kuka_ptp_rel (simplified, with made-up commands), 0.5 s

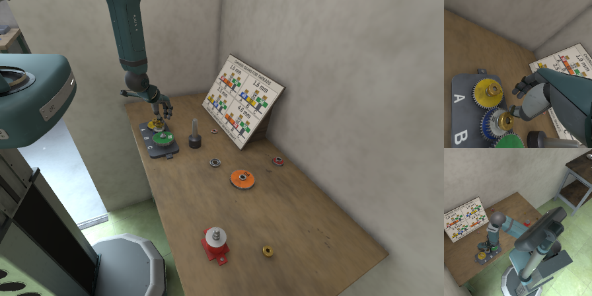R joints -47 57 124 -38 -7, 359 339 78, 6 -4 -100, 60 80 0, 24, tips 12 30 123, 24 68 125, 6 69 125. Torso joints 865. Base. Camera 373 -461 571, 24 73 -64, 97 -25 8

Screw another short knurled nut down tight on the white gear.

PTP_REL {A1 0.88, A2 -0.01, A3 0.58, A4 -1.07, A5 -5.38}
GRIP(36.5)
SET_thumb({thumb_x 3.0, thumb_y -6.9, thumb_z 0.5})
